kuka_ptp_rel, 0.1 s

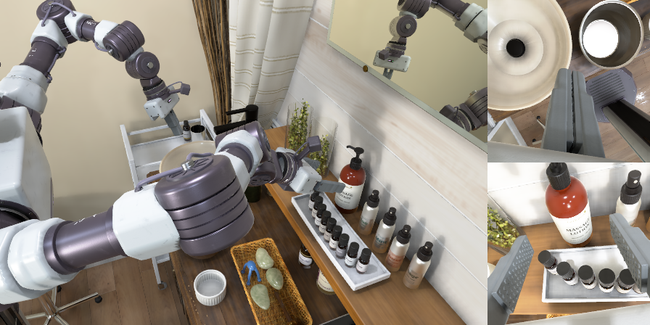R joints 119 25 -122 101 -41 -33 -28, 723 -111 396, 86 11 -50, 13 -99 0, 80. L joints 134 62 -124 127 -62 10 -62, 466 272 325, 30 -24 -92, -61 -79 1, 0. Torso joints 874. Camera 294 -659 972, 29 72 -63, 93 -37 1

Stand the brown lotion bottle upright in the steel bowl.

R: PTP_REL {A1 -1.08, A2 -0.55, A3 -0.09, A4 -2.30, A5 1.26, A6 0.63, A7 -1.52}
L: GRIP(0.2)
